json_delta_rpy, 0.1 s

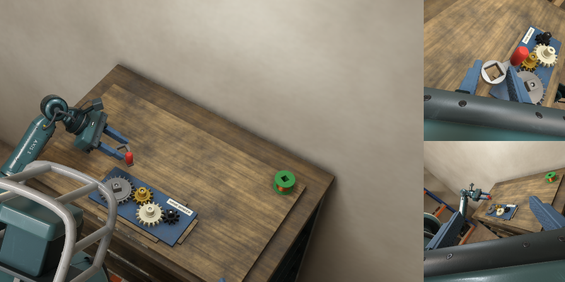R 352 -213 344, 43 89 -17, 80 -46 -40, 110. L 449 375 104, 53 -60 -60, -75 -66 -1, 41. Base. Camera -156 -598 1589, 43 45 -78, 77 -64 6

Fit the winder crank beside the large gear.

{"left": {"position": {"x": -13.8, "y": -12.8, "z": -0.6}, "rotation": {"roll": 0.0, "pitch": -0.1, "yaw": -2.2}, "grip": 0.28}}
